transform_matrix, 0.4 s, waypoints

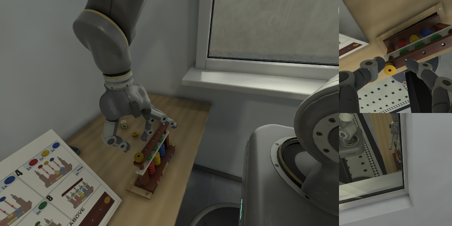R 448 -2 197, 0 0 -100, -47 -88 0, 36, tips 0 -30 175, 30 121 160, 0 29 178, -30 121 160. Base. Camera 216 230 511, 36 -72 -59, -91 -42 -5
matrix: 0.885 -0.466 -0.002 0.448 -0.466 -0.885 -0.003 -0.002 -0.001 0.004 -1.000 0.197; gripper: 0.036; thumb: 0.000 -0.030 0.175; index: 0.030 0.121 0.160; middle: 0.000 0.029 0.178; ring: -0.030 0.121 0.160
base: 0.000 0.000 0.000

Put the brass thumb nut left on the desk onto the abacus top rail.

matrix: 0.972 0.233 -0.001 0.502 0.233 -0.972 -0.002 -0.058 -0.002 0.002 -1.000 0.197; thumb: 0.000 -0.031 0.175; index: 0.030 0.124 0.158; middle: 0.000 0.028 0.178; ring: -0.030 0.125 0.157
